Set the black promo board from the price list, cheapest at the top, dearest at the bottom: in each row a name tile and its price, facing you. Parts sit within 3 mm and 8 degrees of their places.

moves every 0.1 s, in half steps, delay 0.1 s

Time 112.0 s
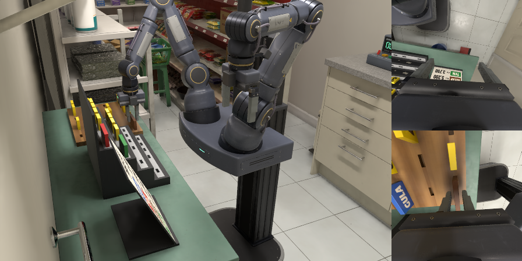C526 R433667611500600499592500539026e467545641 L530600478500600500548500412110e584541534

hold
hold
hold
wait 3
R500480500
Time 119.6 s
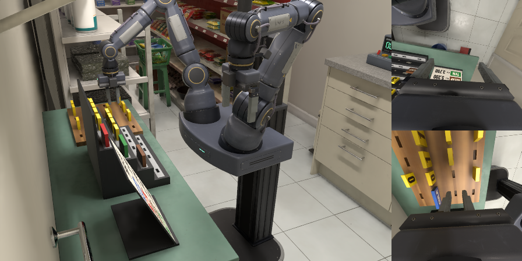C526 R410650621500600499592500539026e469545645 L530600478500600500548500412110e584541534

R456520594
R454522595
R460522583
R468520567
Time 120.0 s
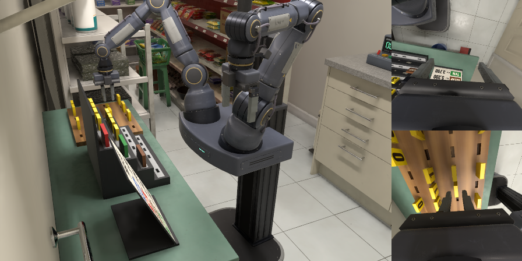C526 R400655641501600499592500539026e462549649 L530600478500600500548500412110e584541534

R482522539
R495524514501500502500
R500516503
R502504499
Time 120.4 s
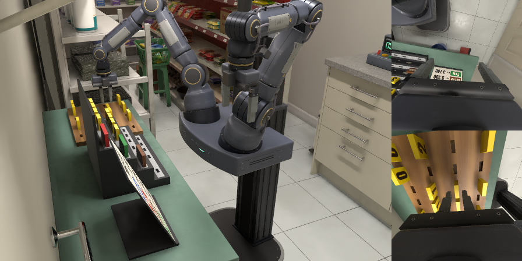C526 R398660647500600500592500539026e459552650 L530600478500600500548500412110e584541534

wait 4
R502498499
hold
R502498499
hold
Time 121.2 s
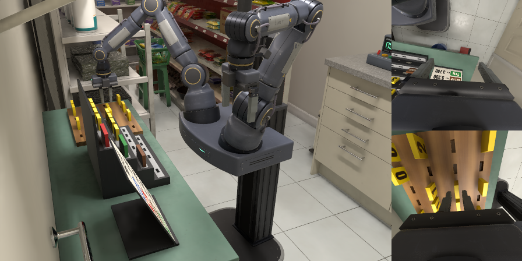C526 R398660646500600500592500539026e459552650 L530600478500600500548500412110e584541534

hold
R502516499
R502532499
R501534502
R501526502
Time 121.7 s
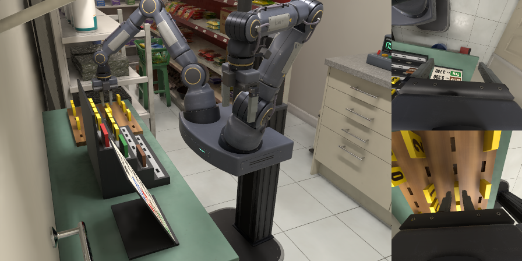C526 R397665646500600500592500539026e456554650 L530600478500600500548500412110e584541534

R503514500
R503504500
hold
R503498500500500500474
hold
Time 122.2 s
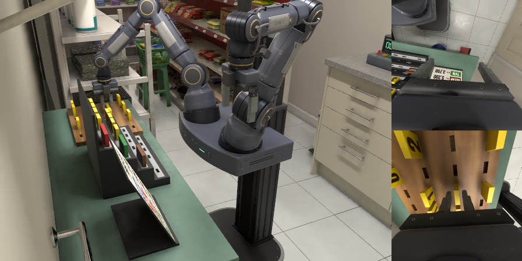C526 R398667646500600500592500539026e455555650 L530600478500600500548500412110e584541534

hold
hold
hold
hold
hold
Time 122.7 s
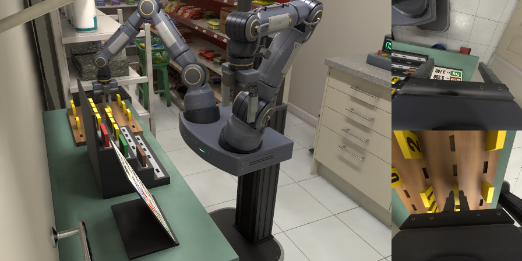C526 R398667646500600500592500539011e455555650 L530600478500600500548500412110e584541534

hold
R502482499
R502460499
R502432499
R505416494
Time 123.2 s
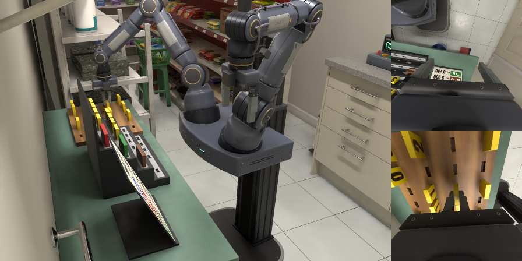C526 R398659646500600500592500539011e459551650 L530600478500600500548500412110e584541534

R515426471
R527448447
R539470425
R545484413
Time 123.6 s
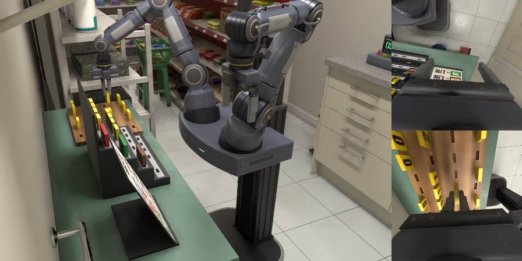C526 R402647638500600500592500539011e466547648 L530600478500600500548500412110e584541534

R549490405
R547492407
R549492405
R548490408
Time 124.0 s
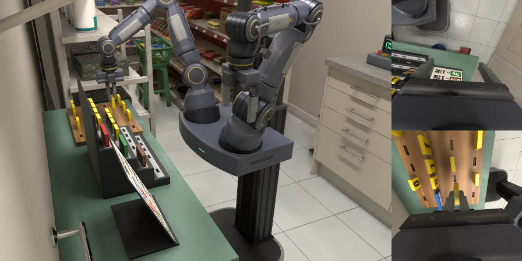C526 R413645615500600500592500539011e472543645 L530600478500600500548500412110e584541534

R547490407
R547492407
R546492405
R543492407
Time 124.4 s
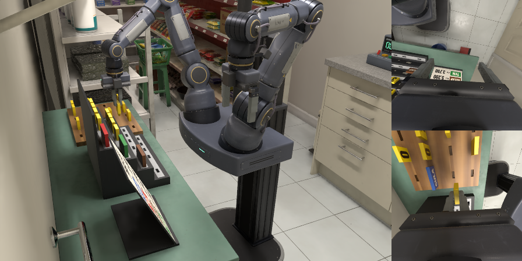C526 R423643594500600500592500539011e470543641 L530600478500600500548500412110e584541534

R542494406
R540494404
R539496403
R538498401e463514451
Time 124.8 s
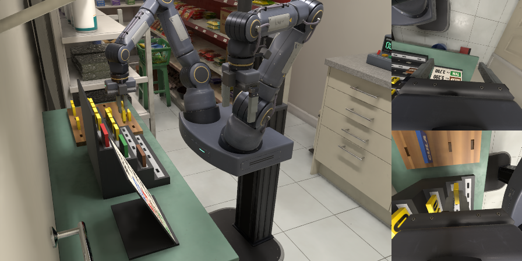C526 R432642573500600500592500539011e464544632 L530600478500600500548500412110e584541534

R536498402
R536498405
R536498402
R534498406
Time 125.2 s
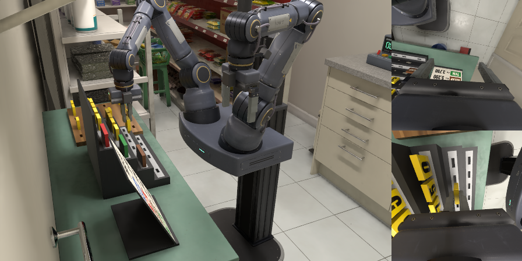C526 R439642554500600500592500539011e459547622 L530600478500600500548500412110e584542534

R531500419
R526504435
R515514464
R504520489
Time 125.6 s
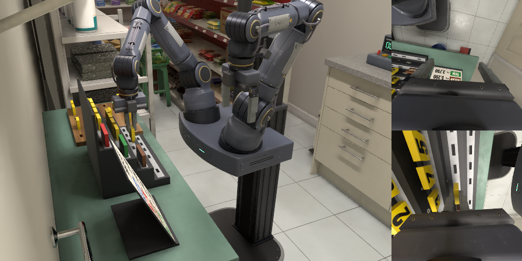C526 R445644536500600500592500539011e455551606 L530600477500600500548500412110e584542534

R501514502
hold
hold
R501498502
hold
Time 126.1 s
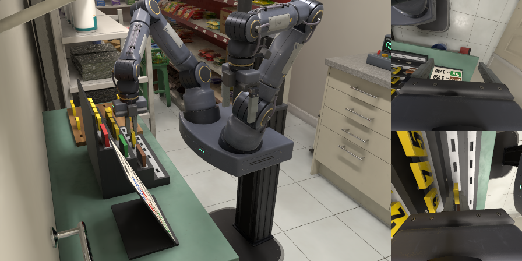C526 R445646536500600500592500539011e455551605 L530600477500600500548500412110e584542534

hold
hold
R501498504
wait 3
R501506502
R502514503
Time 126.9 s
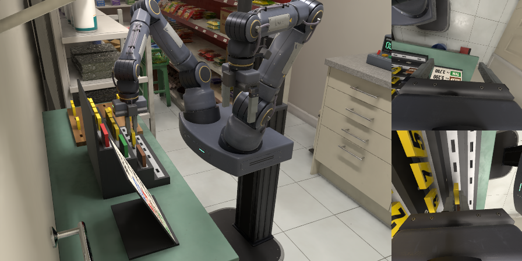C526 R445646536500600500592500539011e454551605 L530600477500600500548500412110e584542534

R502518503
R503518500
R501518502
R501514502
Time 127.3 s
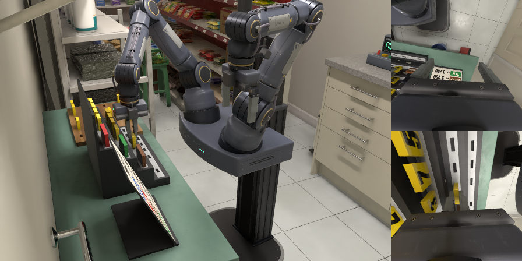C526 R445649536500600500592500539011e454552604 L530600477500600500548500412110e584542534

R501508502
hold
hold
R501500502500500500515
hold
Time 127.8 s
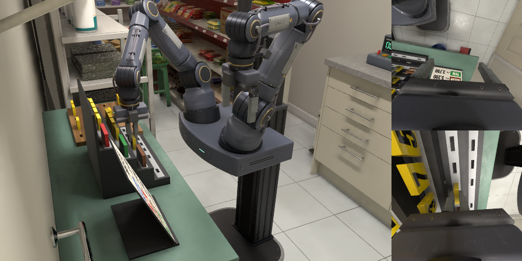C526 R445651536500600500592500539011e453553604 L530600477500600500548500412110e584541534

hold
hold
hold
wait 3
R502480503
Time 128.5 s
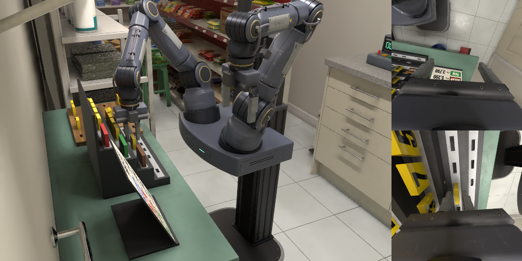C526 R445652536500600500592500539026e453553603 L530600477500600500548500412110e584542534

R499462508
R491456527
R480462553
R469470579
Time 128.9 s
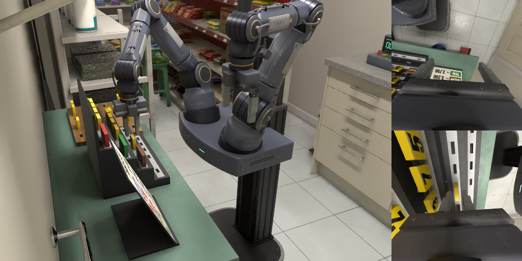C526 R444645539500600500592500539026e455550608 L530600477500600500548500412110e584542534

R461482595
R457486603
R460488603
R459488604
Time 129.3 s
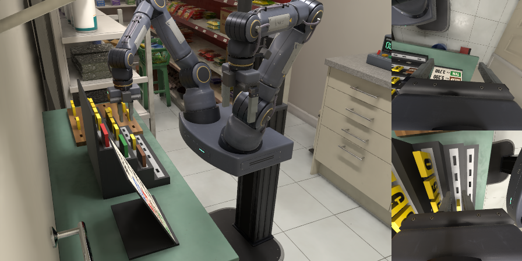C526 R436641558500600499592500539026e459546624 L530600478500600500548500412110e584541534

R457490603
R456498598
R452506599
R448512594
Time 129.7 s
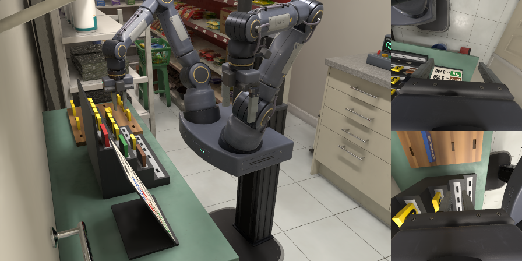C526 R425639583500600500592500539026e468544639 L530600478500600500548500412110e584541534

R444516592
R441518595
R440518590
R439518589
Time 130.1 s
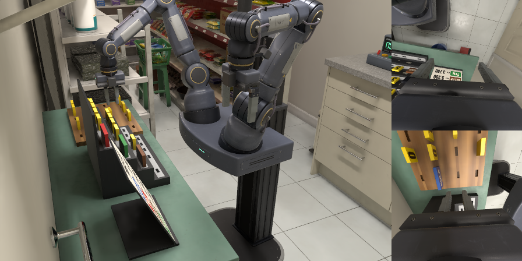C526 R412643603500600499592500539026e467545643 L530600478500600500548500412110e584542534

R439518589
R441516587
R439516589
R441516587
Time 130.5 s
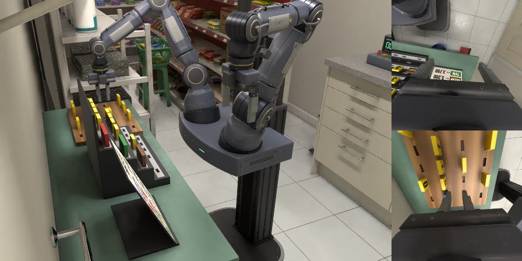C526 R399647623500600499592500539026e461549646 L530600478500600500548500412110e584542534

R439518589
R439518589
R439518589
R441518587
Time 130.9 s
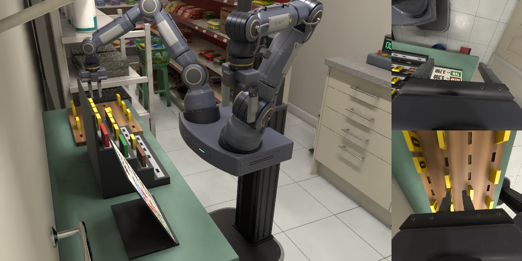C526 R385651643501600500592500539026e452557650 L530600478500600500548500412110e584542534

R441516585
R448516577
R459518561
R473522538
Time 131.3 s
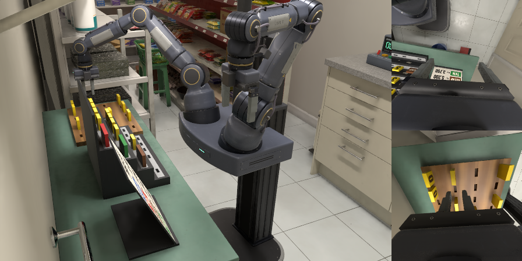C526 R373655660501600499592500539026e443567654 L530600478500600500548500412110e584542534

R490524513
R501514502
R504504499
hold
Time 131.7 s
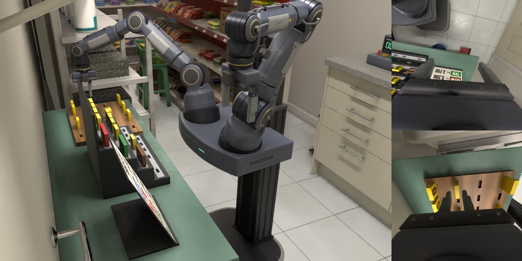C526 R370660664500600500592500539026e441570655 L530600478500600500548500412110e584542534

hold
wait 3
R503496498
hold
R502498499
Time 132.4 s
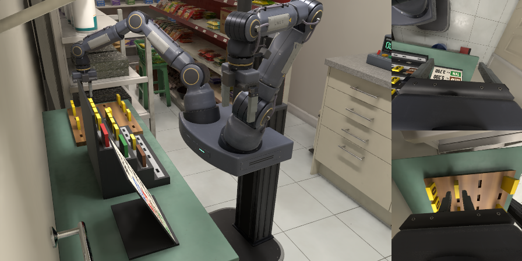C526 R370660663500600500592500539026e442570655 L530600478500600500548500412110e584542534

hold
R503502500
R503516500
R503530500
R502532499
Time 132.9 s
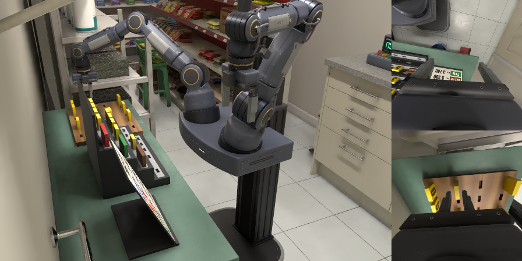C526 R370663663500600500592500539026e440571655 L530600478500600500548500412110e584542534

R502526499
R503512500
R503502500
hold
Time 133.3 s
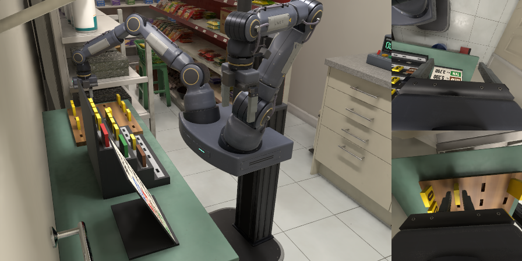C526 R370667664500600500592500539026e439573655 L530600478500600500548500412110e584542534

R502498499500500500474
hold
hold
hold
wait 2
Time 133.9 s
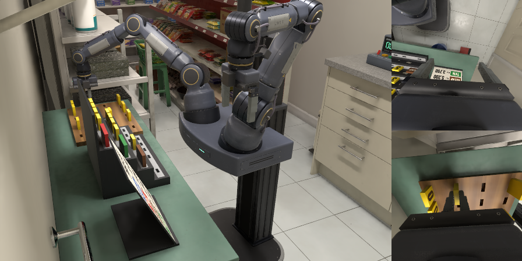C526 R370667663500600500592500539011e439573655 L530600478500600500548500412110e584542534

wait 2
R503480500
R503458500
R503430498
R508414491
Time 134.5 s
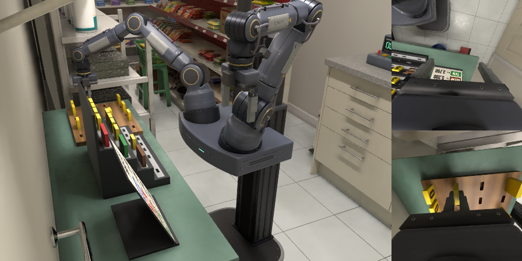C526 R370661663500600500592500539011e442569655 L530600478500600500548500412110e584542534

R524426472
R540450450
R554474432
R562486420
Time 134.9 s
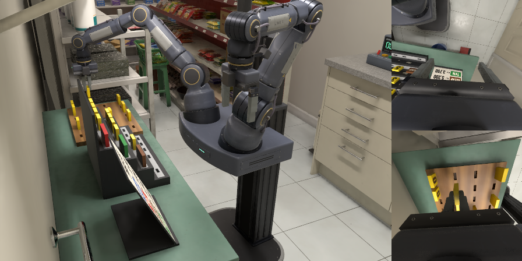C526 R376648656500600500592500539011e450559651 L530600478500600500548500412110e584542534

R568492414
R566494415
R564494416
R563494417
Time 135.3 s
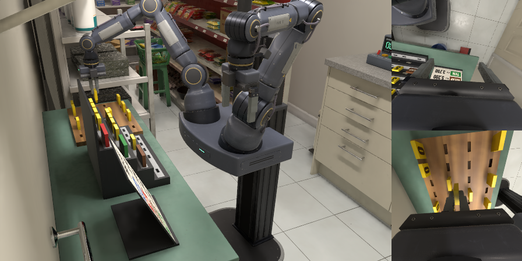C526 R388646639500600500592500539011e458552648 L530600478500600500548500412110e584541534

R564494416
R566494415
R566494412
R566494415
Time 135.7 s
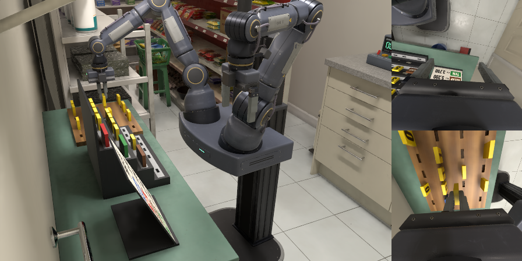C526 R404645618500600500592500539011e466546644 L530600478500600500548500412110e584542534

R566494415
R565494413
R562494413
R558494414
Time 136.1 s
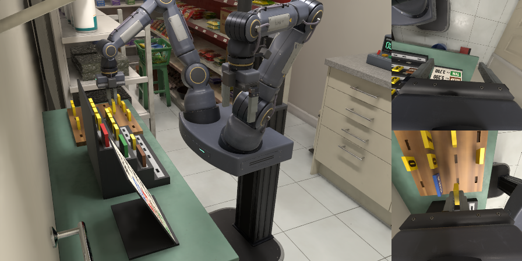C526 R418644599500600500592500539011e469544641 L530600478500600500548500412110e584542534

R556494408
R550494407
R545494403
R538494401e463512455
